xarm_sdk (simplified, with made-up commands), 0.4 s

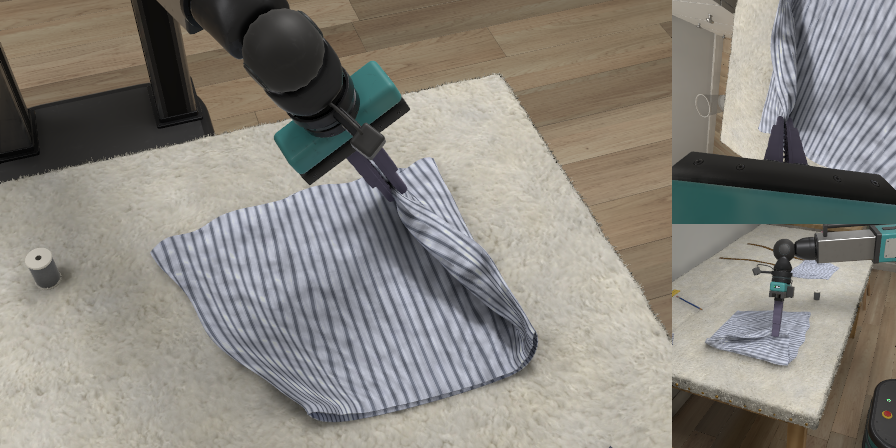R 658 366 67, -7 44 -90, 14 -88 -44, 3. Camera 1272 126 800, -61 17 -77, 29 96 -2
arm.set_servo_cartesian([657.8, 366.4, 66.9, -153.7, 0.2, 9.2])
arm.set_gripper_position(21)

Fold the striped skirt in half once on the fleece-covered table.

arm.set_servo_cartesian([657.6, 264.2, 56.5, -148.4, 0.1, 17.0])
arm.set_gripper_position(0)
